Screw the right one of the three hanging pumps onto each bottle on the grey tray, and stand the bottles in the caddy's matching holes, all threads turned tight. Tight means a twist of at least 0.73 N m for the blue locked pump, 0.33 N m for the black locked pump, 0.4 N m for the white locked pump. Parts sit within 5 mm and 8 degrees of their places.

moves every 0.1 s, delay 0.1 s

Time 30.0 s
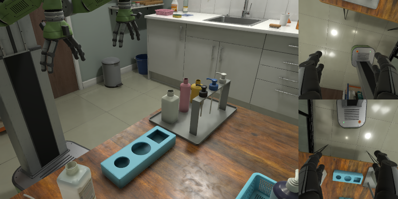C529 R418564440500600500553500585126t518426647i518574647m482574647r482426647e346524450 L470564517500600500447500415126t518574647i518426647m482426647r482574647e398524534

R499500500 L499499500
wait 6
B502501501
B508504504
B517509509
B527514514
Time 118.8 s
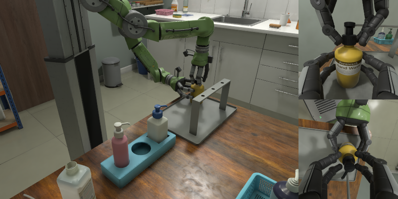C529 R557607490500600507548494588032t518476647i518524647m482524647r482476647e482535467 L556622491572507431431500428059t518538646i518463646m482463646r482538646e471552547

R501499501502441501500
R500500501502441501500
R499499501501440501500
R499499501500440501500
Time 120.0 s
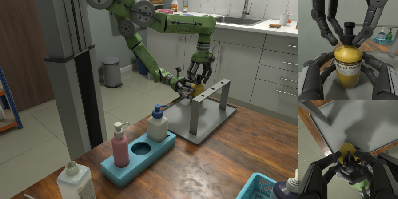C529 R556607491495599491413491451032t518476647i518524647m482524647r482476647e489526473 L556622491572507431431500428059t518538646i518463646m482463646r482538646e471552547

R497499499500441500500
R498499499500441500500
R498499499500443500500
R499500499500450500500
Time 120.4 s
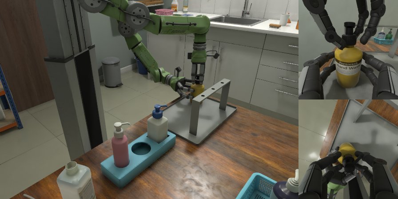C529 R556607491503599490480491403032t518476647i518524647m482524647r482476647e483528472 L556622491572507431431500428059t518538646i518463646m482463646r482538646e471552547

R499500499500460500500
R500499499501472500500
R500500498501482500500
R500499499500491500500
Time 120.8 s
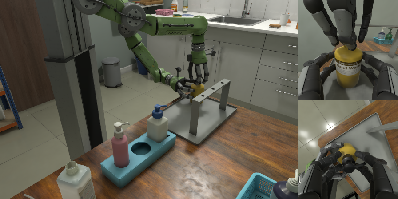C529 R556607491508600494531492405032t518476647i518524647m482524647r482476647e480529471 L556622491572507431431500428059t518538646i518463646m482463646r482538646e471552547

hold
hold
hold
Rt500506500i500494500m500495500r500506500
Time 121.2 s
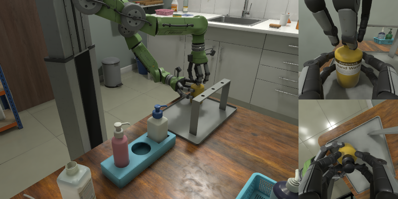C529 R556607491508600494536491407032t518476647i518524647m482524647r482476647e480529470 L556622491572507431431500428059t518538646i518463646m482463646r482538646e471552547

R499499499500501500500
R499498500t500507500i500494500m500495500r500506500
R498498500500502499500t500507500i500494500m500495500r500506500
Rt500506500i500494500m500495500r500506500
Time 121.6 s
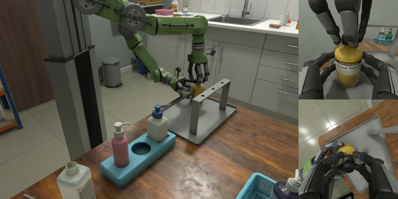C529 R556606491508599494534491406017t518484647i518517647m482518647r482483647e479529470 L556622491572507431431500428059t518538646i518463646m482463646r482538646e471552547

Rt500507500i500494500m500495500r500506500
Rt500501499i500494500m500495500r500506500
R499500499500501500500i500494500m500495500r500506500
R499500499500507500500i500499499m500494500r500501500
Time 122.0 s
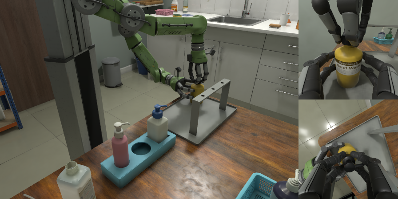C529 R556606491508599494534491406010t518487647i518513648m482514647r482488647e479529470 L556622491572507431431500428059t518538646i518463646m482463646r482538646e471552547

R499500500500516500500t500515494i500483492m500485493r500516492
R499500500500527500500t500524489i500472484m500474485r500529483
R500499500500537500500t500524488i500469482m500471482r500531481
R500499500500545500500i500471483m500473484
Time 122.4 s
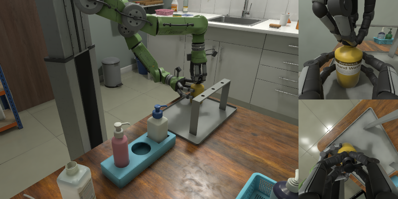C529 R556607491506599491506491401001t519492645i518509646m482509645r482492646e480529471 L556622491572507431431500428059t518538646i518463646m482463646r482538646e471552547

R500498500500551500500
R500498500500554500500t499519490
R500498499500555499500
R499498499500555499500
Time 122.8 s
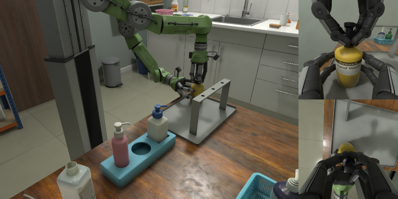C529 R556607491498599490437491422000t519493645i518508646m482508645r482492646e485527473 L556622491572507431431500428059t518538646i518463646m482463646r482538646e471552547

R499498499500554500500
R499498499500554500500
R500498499500555500500t499520488i500470481m500473483r500530481
R499499499500555500500t499523486i500467478m500469479r500534477
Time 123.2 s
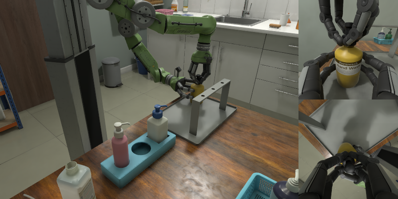C529 R556607491492599493401491490000t519493645i518508646m482508645r482492646e489527472 L556622491572507431431500428059t518538646i518463646m482463646r482538646e471552547

R499499499500554500500t499521487i500468479m500470481r500532479
R498498499500554500500t499518490i500472483m500474485r500528483
R498498499500554500500
R498499499500554500500t499519489i500470481m500473483r500530481
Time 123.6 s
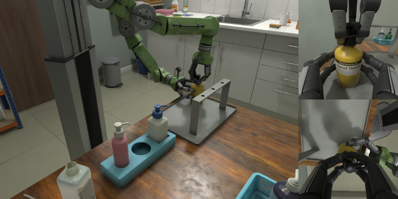C529 R556607491490599501423492563000t519494645i518508645m482508645r482492646e490528470 L556622491572507431431500428059t518538646i518463646m482463646r482538646e471552547

R498499499500554500500t499522487i500467478m500469480r500533478
R498499499500555500500t499518490i500472483m500475485r500528483
R498499499500554501500t499519489i500470482m500473483r500530482
R498498499501549501500t499518490i500471483m500474484r500528483
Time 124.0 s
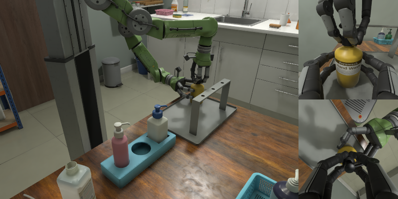C529 R556607491494600508489492599000t520494645i518508645m482508645r482492645e486533468 L556622491572507431431500428059t518538646i518463646m482463646r482538646e471552547

R498498500501543501500t499519489i500470481m500473483r500530481
R499498500500535501500t499518490i500472483m500475485r500528483
R499498500500528501500t499521488i500468480m500471482r500532480
R499498500500522500500t499523486i500465476m500468478r500535476
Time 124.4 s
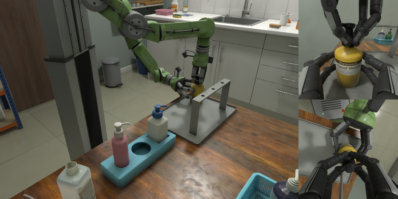C529 R556607491499600510545491589000t520494645i518508646m482508645r482492646e482536466 L555622491572507431431500428059t518538646i518463646m482463646r482538646e470552547

R498498500500519500500t499526483i500462472m500464474r500538472
R498498500500517501500
R499498500501517501500
R499497500501517501500t498516489
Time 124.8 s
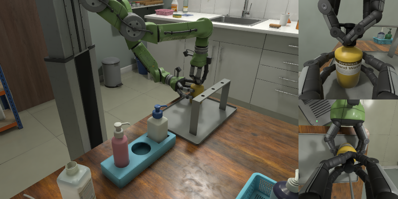C529 R556607491502600509567492574000t520503640i518507645m482507645r482492646e480538466 L555622491572507431431500428059t518538646i518463646m482463646r482538646e470552547

R498498500501517501500m500466475
R498498500500517501500
R498497500500517501500
R499497501501514501500t498516490i500461471m500464474r500539471
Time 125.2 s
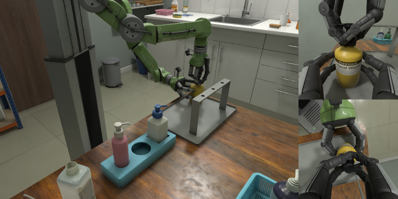C529 R556607490505600509582491556000t520503640i518508646m482507645r482492646e479539466 L555622491571507430430500429059t518538646i518463647m482463646r482538646e470552547

R499497501501510501500
R499498500501508501500
R499498500501507501500i500460470
R499497500501507501500
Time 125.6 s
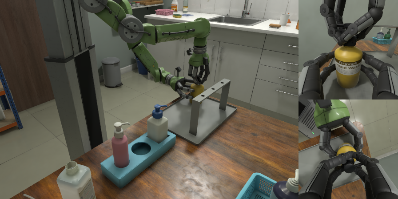C529 R556607490506599508588491546000t520503640i518509647m482507645r482492646e478539466 L555622491571507430430499429059t518537646i518463647m482463646r482537646e471552547

R499499500500499500500 L499499500500500500500
hold
hold
hold
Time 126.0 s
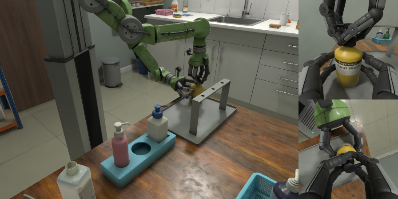C529 R556607491506599508588491546000t521503640i518509647m482506645r482492646e477540466 L555622491570508429429499430059t518537646i518463647m482463646r482537646e471552547

hold
Rt498515490i500460471m500466475r500539472
Rt499507496i500470481m500475484r500529482
Rt499489503i500493494m500497496r500506495
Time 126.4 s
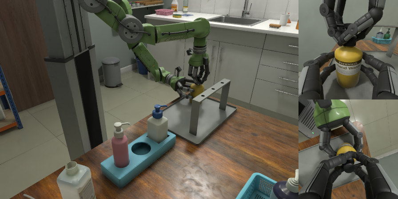C529 R556607491506599508588491546000t521503640i518509647m482506645r482492646e478540466 L555622491570508429429499429059t518537646i518463647m482463646r482537646e470552547

Rt499476507i500511500m500514502r500488501
Rt499476507i500514500m500517502r500486501
Rt499474508i500518502m500517503r500487501
Rt499475506i500513501m500508501r500491500
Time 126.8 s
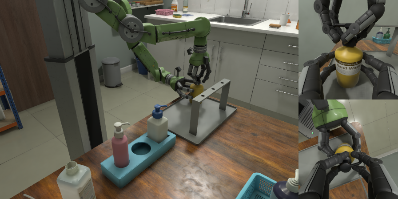C529 R557606491507599508588490546008t520493642i518518646m482519646r482480647e478539466 L555622491570508429429500429059t518538646i518464646m482463646r482537646e470552547

Rt497475506i500503500m500501500
R499500499500500500500t498475506i500498500
Rt498474506
Rt497474505r500501499
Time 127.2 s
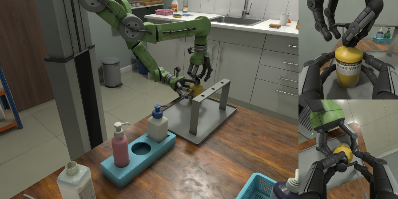C529 R558606492507599509589489545026t520481645i518523647m482523647r482472647e479539467 L555622491571508430430501429059t518538646i518464646m482463646r482538646e470552547

Rt498493501r500503500
Rt500510499r500504500
Rt501515498r500504500
hold
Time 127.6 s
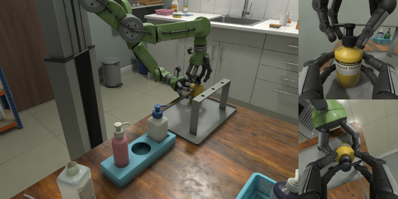C529 R557606491507599509589490545033t518473648i518522647m482522647r482476647e478539466 L555622491571508430430500429059t518538646i518463646m482463646r482538646e470552547

R499500499t501501499i500504500m500504500r500498500
R497502497500499500500r500497500
R495503497500499501500m500503500
R496502498
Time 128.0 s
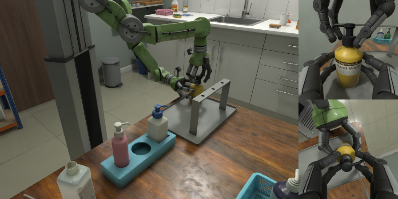C529 R557607491506599509588490546035t519474647i518525647m482525647r482475647e478539466 L555622491571508430430499429059t518538646i518463646m482463646r482538646e470552547

hold
hold
hold
R499499500500490500500t500506500i500495500m500495500r500505500 Lt500480496i500529493m500529493r500472494
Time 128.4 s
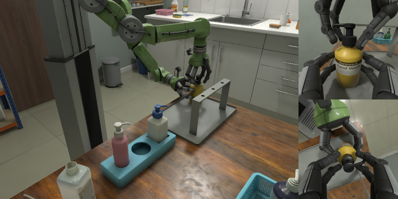C529 R556607490506599509588491546036t519474647i518526647m482526647r482474647e478539466 L555622491571508430430499429059t518538646i518463646m482463646r482538646e470552547

R499499500500480500500 L500499499500499499500t500498500i500503500m500503500r500497500
R498499500500476500500t500506500i500495500m500495500r500505500 Lt500501500i500499500m500499500r500501500
R498499500500477500500t500506500i500495500m500495500r500505500 L499499500499501500500t500501500i500499500m500499500r500501500
R498499500500485499500t500506500i500495500m500495500r500505500 L500499500499501500500t500501500i500499500m500499500r500501500
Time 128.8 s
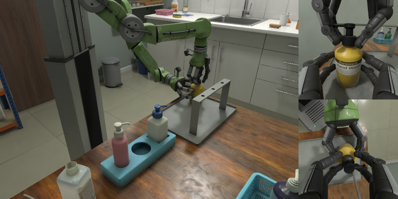C529 R556607491503599510573491568025t519480647i518521647m482521647r482479647e479539466 L555622491571508430430500428063t518540647i518461647m482461646r482540646e470552547

Rt500506500i500495500m500495500r500505500 Lt500502500i500499500m500498500r500502500
Rt500506500i500495500m500495500r500505500 Lt500507500i500492500m500492500r500507500
Rt500506500i500495500m500495500r500505500 Lt500513500i500487500m500487500r500513500
R499499500t500506500i500495500m500495500r500501500 Lt500509500i500489500r500510500
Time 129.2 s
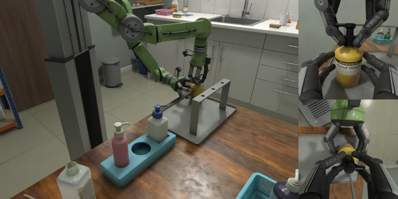C529 R555607491503599510566490574011t519488647i518515647m482515647r482484647e479539466 L555622491571507430430499429073t518545647i518457647m482456647r482544646e471552547

Rt500506500i500495500m500498500 Lm500494500
Rt500501500i500495500m500500499 Lr500501500
Ri500495500
Ri500494500
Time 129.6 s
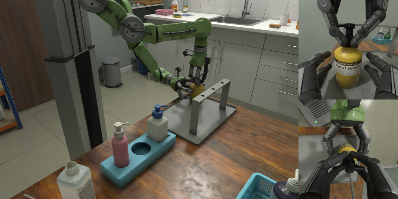C529 R555607491503599510566490574003t519491648i518510647m482515647r482484647e479539466 L555622491571507430430499429088t518552647i518448647m482448647r482552646e471552547

Rt499504499i500497499m500497499r500503499
R499498499t499507497i500493496m500492497r500508497 L498499501
R499489499t500509496i500491495m500490496r500511496 L492499506
R498479499500500500500 L485498512
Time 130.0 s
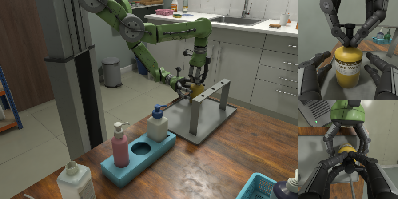C529 R555607491503599510566491574000t518493647i518507646m482514646r482486646e479539466 L555622492571507430430499429088t518552647i518448647m482448647r482552646e471552547

R495471496t500508497i500491496m500489496r500511496 L477497520
R488470490i500492496m500490497r500510496 L473495525
R479477479500502500500t499507497i500490496m500489497r500511496 L471495527
R470487470500505501500t499508496i500489495m500488496r500512495 L472496525
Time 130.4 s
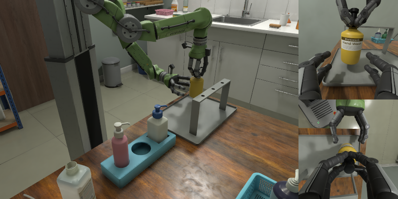C529 R553596488503599510567490574000t519495646i518507646m482513646r482486646e476539465 L546621501571508430430499429088t518552647i518448647m482448647r482552646e460552550

R463495463500508501500m500488495r500513495 L477497520
R458498459500509500500 L484498514
R455499459500511501500i500488494 L492499507
R454500460499512501500m500488495
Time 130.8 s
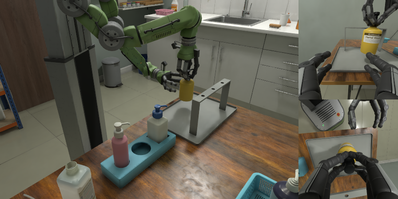C529 R537594473505599510574490566000t519495646i518507646m482512646r482487646e461544458 L537620509571508430430499429088t518552647i518448647m482448647r482552646e451551549

R454500461499513501500
R453500461499514501500 L500499500
R453500460500515501500
R454500459500515501500
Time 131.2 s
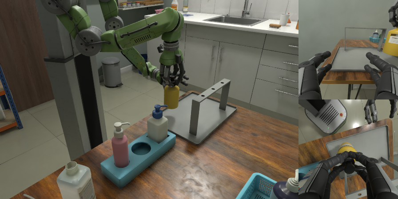C529 R518594456506599509586490550000t519495646i518507646m482512646r482487646e441548454 L537620509571507430430499429088t518552647i518448647m482448647r482552646e451551548

R455500459499515501500
R456500458499515501500
R457500457499514501500
R458500456499514501500
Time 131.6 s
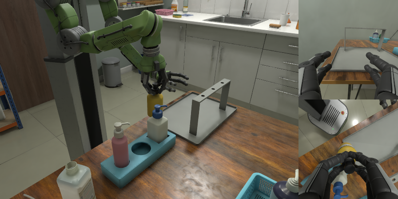C529 R500594439508599508595490531000t519495646i518507646m482512646r482487646e425548457 L537620509571507430430499429088t518552647i518448647m482448647r482552646e451551549

R460500454499513501500
R464500452499512501500
R470500449499511501500
R478501446499509501500
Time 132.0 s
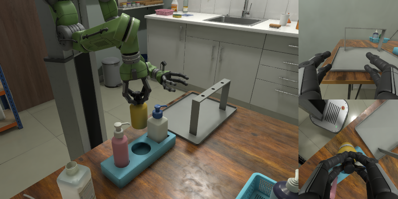C529 R484594420509599507599490513000t519495646i518507646m482512646r482487646e421546465 L537620509571507430430499429088t518552647i518448647m482448647r482552646e451551549

R493500446499506501500
R506500451499504501500
R514501462
R517502474
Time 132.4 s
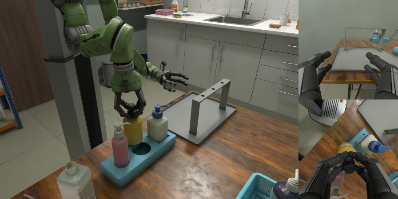C529 R483594399509599506599491505000t519495646i518507646m482512646r482487646e431547458 L537620509571507430430499429088t518552647i518448647m482448647r482552646e451551549

R514502486
R508500493
R503499498
R500499500
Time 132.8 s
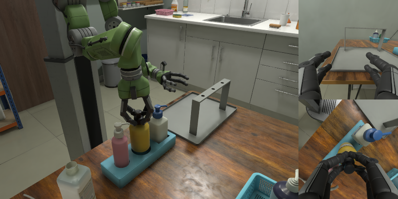C529 R488595393508600505599491505000t519495646i518507646m482512646r482487646e437547450 L537620508571508430430499429088t518552647i518448647m482448647r482552646e451551549

hold
hold
hold
hold
